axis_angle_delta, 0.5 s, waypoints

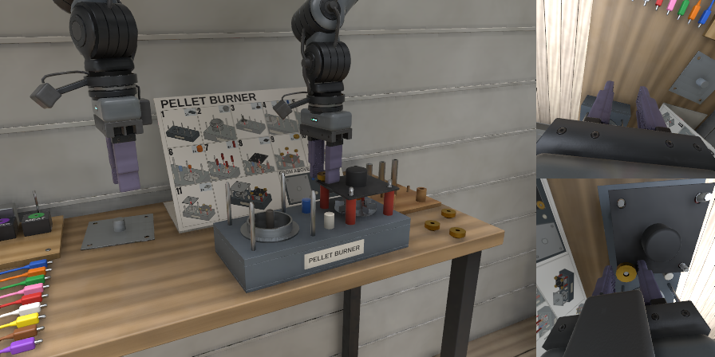R 293 -85 130, 0 0 -100, -99 -15 0, 37. L 258 279 187, 0 0 -100, 99 12 0, 36. Base. Camera -367 312 373, 88 -37 -31, -40 -92 -3

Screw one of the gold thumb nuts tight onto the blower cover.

right position: 0.0 0.0 0.0; rotation: 0.00 0.00 1.00 60.9; gripper: 2.0
left position: 0.0 0.0 0.0
base: 0.0 0.0 0.0
